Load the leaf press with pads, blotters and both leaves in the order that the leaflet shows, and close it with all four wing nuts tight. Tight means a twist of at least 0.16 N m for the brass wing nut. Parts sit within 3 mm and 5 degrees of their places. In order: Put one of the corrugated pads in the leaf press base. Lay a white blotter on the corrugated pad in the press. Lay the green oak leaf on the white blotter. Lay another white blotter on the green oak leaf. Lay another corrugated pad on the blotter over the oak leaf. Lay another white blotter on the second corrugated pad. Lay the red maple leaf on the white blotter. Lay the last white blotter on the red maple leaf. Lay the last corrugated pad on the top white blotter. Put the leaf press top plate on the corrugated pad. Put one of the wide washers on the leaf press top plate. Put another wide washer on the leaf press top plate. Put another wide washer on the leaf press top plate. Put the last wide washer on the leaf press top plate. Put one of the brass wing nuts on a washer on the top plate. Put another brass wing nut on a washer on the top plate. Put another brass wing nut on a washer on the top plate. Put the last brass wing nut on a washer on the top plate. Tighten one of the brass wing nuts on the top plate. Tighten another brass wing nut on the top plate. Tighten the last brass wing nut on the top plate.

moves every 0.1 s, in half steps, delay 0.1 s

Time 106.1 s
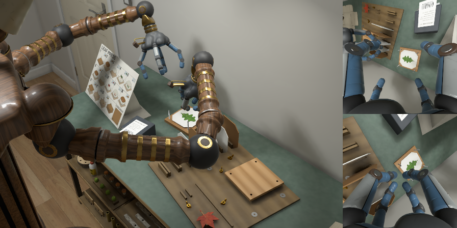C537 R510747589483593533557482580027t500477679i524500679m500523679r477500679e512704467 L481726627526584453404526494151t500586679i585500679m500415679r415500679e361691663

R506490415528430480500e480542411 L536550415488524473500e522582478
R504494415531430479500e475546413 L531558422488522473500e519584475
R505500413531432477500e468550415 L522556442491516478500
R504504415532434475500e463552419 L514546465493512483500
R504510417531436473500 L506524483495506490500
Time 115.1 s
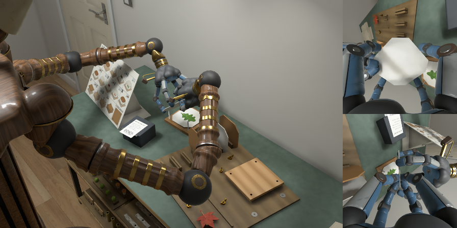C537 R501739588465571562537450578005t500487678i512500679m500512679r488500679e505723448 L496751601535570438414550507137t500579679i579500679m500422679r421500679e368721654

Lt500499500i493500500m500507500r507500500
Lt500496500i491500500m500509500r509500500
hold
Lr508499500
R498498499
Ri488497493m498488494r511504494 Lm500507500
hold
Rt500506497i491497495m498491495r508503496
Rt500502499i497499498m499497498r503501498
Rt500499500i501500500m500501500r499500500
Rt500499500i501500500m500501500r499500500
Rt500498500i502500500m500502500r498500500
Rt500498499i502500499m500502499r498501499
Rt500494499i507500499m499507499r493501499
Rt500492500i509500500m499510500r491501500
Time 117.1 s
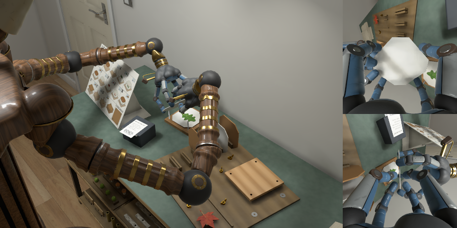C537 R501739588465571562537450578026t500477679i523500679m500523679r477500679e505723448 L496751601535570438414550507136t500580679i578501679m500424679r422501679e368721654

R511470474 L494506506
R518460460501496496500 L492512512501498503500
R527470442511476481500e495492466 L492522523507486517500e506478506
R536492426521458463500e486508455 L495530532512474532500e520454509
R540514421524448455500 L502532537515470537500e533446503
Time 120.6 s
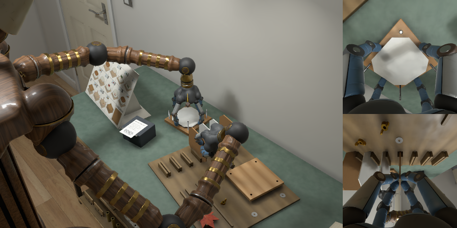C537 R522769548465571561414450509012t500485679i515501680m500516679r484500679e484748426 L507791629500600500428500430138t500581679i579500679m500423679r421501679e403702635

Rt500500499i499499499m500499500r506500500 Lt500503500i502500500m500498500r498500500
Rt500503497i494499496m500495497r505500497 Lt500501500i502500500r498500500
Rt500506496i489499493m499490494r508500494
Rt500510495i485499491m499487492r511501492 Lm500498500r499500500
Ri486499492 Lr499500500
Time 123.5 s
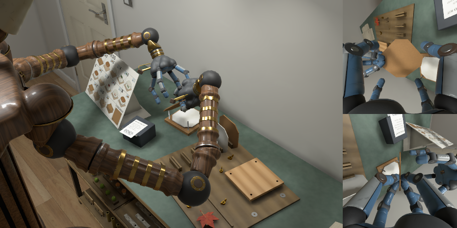C537 R501739588465571561536450579006t500488679i513501679m501513678r488500678e504726449 L491742607535571439414550509151t500586679i585500679m500414679r415500679e365716657

L497496497
hold
R498498499500500500500
hold
hold
L513522494501502498500
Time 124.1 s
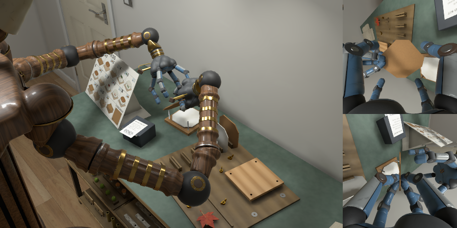C537 R501739588465571562537450578006t500488678i513501679m501513678r488500678e504726449 L491742606535571438414550509151t500586679i585500679m500414679r415500679e365716657

L528544486
R498498499 L526542481
L512524483501500498500
L503512486
L499508491e508502496
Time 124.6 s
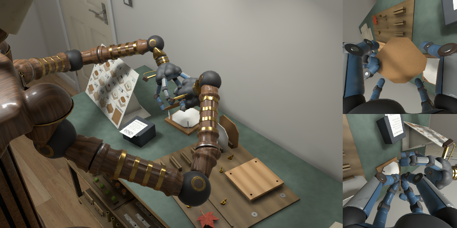C537 R502739588465571562537450578006t500488678i513501679m501513678r488500678e504726449 L496750603534570438415551511151t500586679i585500679m500414679r415500679e369720654

Le507498498
Rt501507496i488495493m498489494r510504494
hold
L498498499t500492500i495500500m500505500r505500500
Li489500500m500511500r511500500
Lt500494500i489500500m500511500r511500500
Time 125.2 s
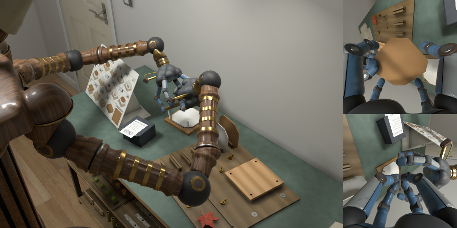C537 R501739588465571562537450578006t500488678i513501679m501513678r488500678e504726449 L497751602535571438415551510149t500584679i585500679m500415679r415500679e369720654

Lt500496500i495500500m500505500r505500500
Lt500503500
Lt500501500i493500500m500506500r506500500
Lt500499500
Lt500499500m500506500
Lr506499500
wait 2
Rt501504498i494497497m499494497r505502497
Rt500501500i499500500m500499500r501500500
Rt500499500i501500500m500501500r499500500
Rt500498500i501500500m500502500r498500500
Rt500498499i502499499m499502499r498501499
Rt500497499i503499499m499503499r497501499
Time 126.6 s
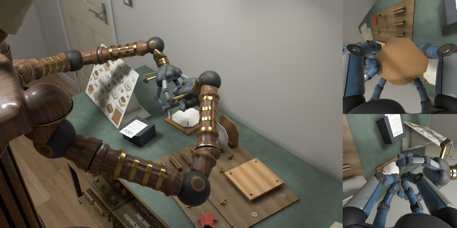C537 R501739588465571562537450578010t500486679i515502680m501515679r486499679e504726449 L497751602535571438415551510137t500580679i578501679m500423679r422501679e369720654

Rt500491500i509499499m499508500r492501500
Rt500493501i508499500
Ri505499501m500505501
Rt500499500
R499494497
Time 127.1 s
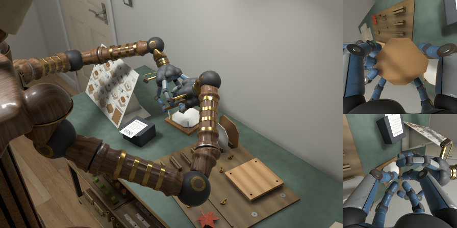C537 R501739588465571562537450578025t500478679i523500679m500523678r478500678e504726449 L497751602535571438415551510137t500580679i578501679m500423679r422501679e369720654

R501490492
R507478481 L495502502
R515462469 L493508508i494499500
R527464452506488489500 L491520520502492511500r506500500
R543482437516466472500e494498468 L493532532510476531500
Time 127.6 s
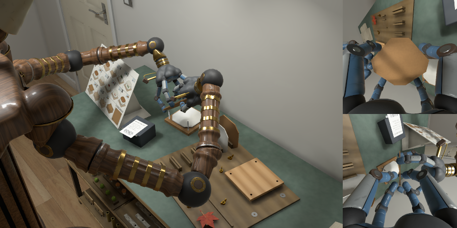C537 R504734584465571562537450578026t500477679i523500679m500523679r478500678e505724446 L496752603535571438415551510137t500580679i578501679m500423679r422501679e369720654

R554504430523452459500e487510464 L501536539517464542500
R557520433524448455500e483520469 L507536541519462543500r506499500
R555534439524450455500e483524477 L513534543520460539500
R551542444522450455500e482526479 L517534542522458535500
R550546448522450455500e483526483 L522532540524456534500
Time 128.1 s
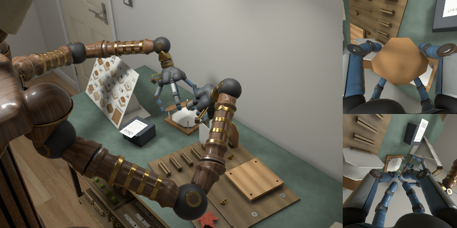C537 R518736566465570562485430570026t500477679i523500679m501523679r478500678e501728436 L497763614523588458403519486137t500580679i578501679m500423679r422501679e376708654

R549552449522450455500e483526488 L525530538525456532500
R548558453524450455500e484526492 L528530535526456528500
R544564458525450454500 L527536533529454525500
R537564466522452455500 L524538529528454523500
R526556481517462464500 L516532520524464517500e558486448
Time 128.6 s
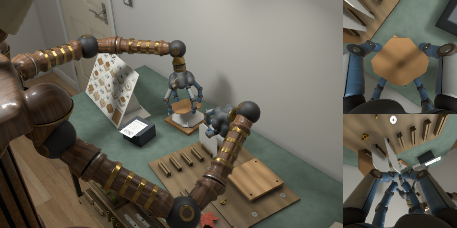C537 R532752553465570562430436532026t500477679i523500679m501523679r478500678e495736432 L504773625508599485415499448137t500580679i578501679m500423679r422501679e394698644

R513542494511472474500 L509524512520474509500
R503522499505486485500 L502512507511486504500
hold
hold
hold
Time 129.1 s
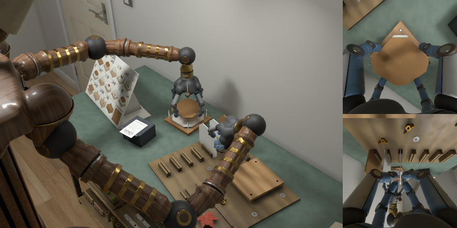C537 R537762550465571562414450509026t500477679i523500679m501523679r478500678e493740433 L507778629500600499428499430137t500580679i578501679m500423679r422501679e403696637

R497498501500500500500
hold
hold
R496498499 L496502499
R496506501 L496520499
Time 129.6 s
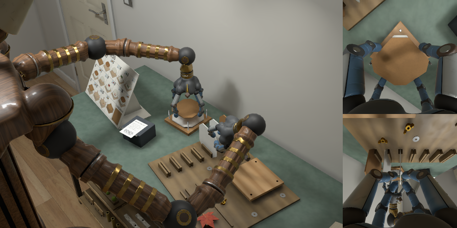C537 R537762550465571562414450509026t500477679i523500679m501523679r478500678e493740433 L507778629500600500428500431137t500580679i578501679m500423679r422501679e403696637

R493516502 L496538499
R490522511 L496544499
R488522517 L496538501
R488518517 L496526501
R489512513t500503500i496500499m499497500r502500500e504502508 L496518499
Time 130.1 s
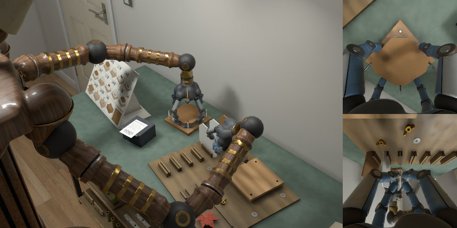C537 R535767552465571562414450509026t500477679i523500679m501523679r478500678e491743434 L507787629500600499428500431137t500580679i578501679m500423679r422501679e403701636

Rt500505500i494500499m499495500r504500500 L498512499e510504489
Rt500505500i494500500 L497508501i495499500m500503500r505499500
R498498499t500505500i495500500m500495500r504500500 Li498500500m500501500r502500500
Rt500505500i495500500m500495500r505500500 L496500499t500501500i501500500m500499500r499500500
Rt500505500i494500500m500495500 Lt500502500i502500500m500499500r498500500
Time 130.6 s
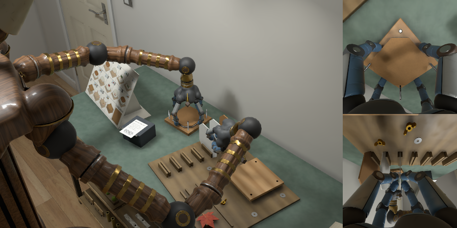C537 R534768554465571562414450509016t500483679i517500679m500518679r481500679e491743434 L507791629500600500428500431137t500580679i578501679m500423679r422501679e403702635

Rt500505500i495500500m500494500r505500500 Lt500503500i502500500m500498500r498500500
R496498501t500500499i499500500m500494500r505500500 Li502500500m500498500r498500500
Rt500499499m500499499r505500500 Lt500501500
Rt500504498i494499497m500495497r503500498 Lt500499500m500497500r498499500
Rt500508497i489499494m499492494r506500495
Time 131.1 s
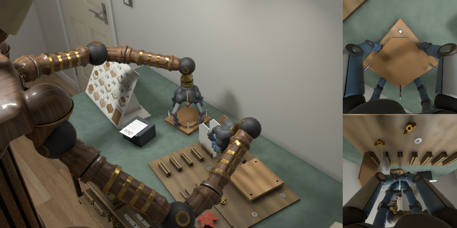C537 R534769554465571562414450509008t500486679i514500680m500513680r486500680e491743434 L507791629500600500428500431142t500583679i581501679m500421679r420501679e403702635

Rt500510496i485499492m499487493r510501493 Li501499500
Rr511501493
hold
hold
R497484501 L496476499
R497468501 L496454499498504499500t500502500i502500500m500497500r497500500
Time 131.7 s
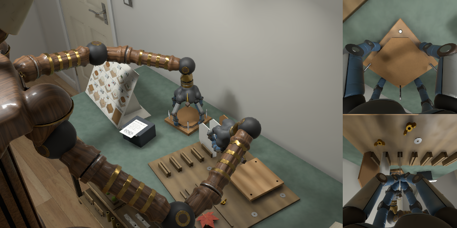C537 R534768554465571562414450509004t500489679i512501679m500512679r488500678e491743434 L507791629500600500428500431143t500582679i582500679m500419679r419500679e403702635

R496448499 L489432494488522492500t500504500i504500500m500496500r495500500
R493436502499502502500 L479422486476540483500m500496500e452488547
R481428519489522519500 L474418483471546475500e438494555
R464434536479542537500 L472420477469548472500
R452446547476550545500e521472518 L469424472472548471500
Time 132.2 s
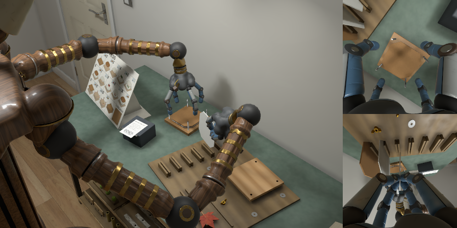C537 R532753557466571561421443522004t500489679i512501679m500512679r488500678e495738434 L503772625512598482411502454151t500586679i585500679m500415679r414500679e393698646

R448456552475552546500e518478521 L466426469473548467500
R444464557475554548500e516484527 L466428465474546465500
R439472559475554548500e515488531 L464430462475544462500
R438476561475552546500e514488532 L464434458477542458500
R439478559475552546500e515488537 L466438458478540459500
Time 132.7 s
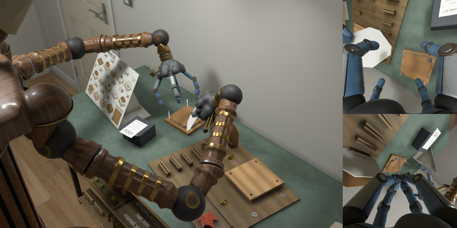C537 R517744572465571561473430566004t500489679i512501679m500512679r488500678e500732440 L495752614528584453404528493151t500586679i585500679m500415679r414500679e374705656

R438482561475552546500i487497493m500487493r509501495e514490539 L473450463485532465500
R442486558478552545500e513492541 L481466468488522475500
R452486547480542538500 L490482480492512487500
R465488532486530527500 L496494492496504494500
R481492517495516515500
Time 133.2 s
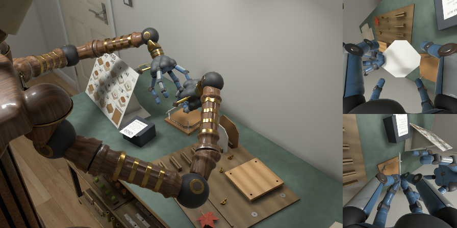C537 R503739586465571561531448579004t500489679i512501679m500512679r488500678e503728449 L491742606535571439414550509151t500586679i585500679m500415679r414500679e365715657

hold
hold
hold
hold
L503506503498502499500
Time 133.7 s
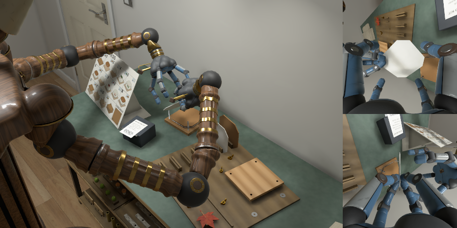C537 R501739588465570562537450578004t500489679i512501679m500512679r488500678e504728450 L491742606535571438414550509151t500586679i585500679m500415679r414500679e365716657

L509516505
L518530496496504501500
L524538487
Rt501508495i487496492m499488493r509502495 L517534481498502499500
L508522482
